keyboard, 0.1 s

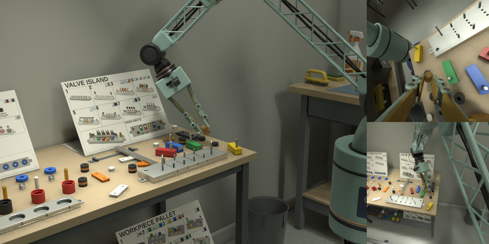R 63 536 1762, 55 83 -11, -84 53 -14, 20. Base. Camera 621, -1 28 96, 100 2 0

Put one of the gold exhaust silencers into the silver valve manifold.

> d4 r4 s17 k6 q3 j4 x20
